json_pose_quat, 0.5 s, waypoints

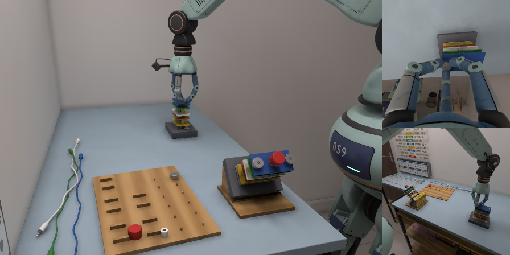R 426 -430 134, 1 0 -100, -56 -83 0, 14, tips 0 -15 145, 13 7 146, -14 8 146. Base. Camera 708 654 405, -26 -91 -32, -96 28 0
{"arm": {"position": [0.426, -0.430, 0.134], "rotation": [0.001, -0.956, 0.294, -0.003], "gripper": 0.014, "thumb": [0.000, -0.015, 0.145], "index": [0.013, 0.007, 0.146], "middle": [-0.014, 0.008, 0.146]}, "base": [0.000, 0.000, 0.000]}

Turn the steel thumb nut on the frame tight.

{"arm": {"position": [0.424, -0.430, 0.135], "rotation": [0.001, -0.955, 0.298, -0.003], "gripper": 0.025, "thumb": [0.000, -0.020, 0.146], "index": [0.018, 0.009, 0.147], "middle": [-0.018, 0.011, 0.146]}}
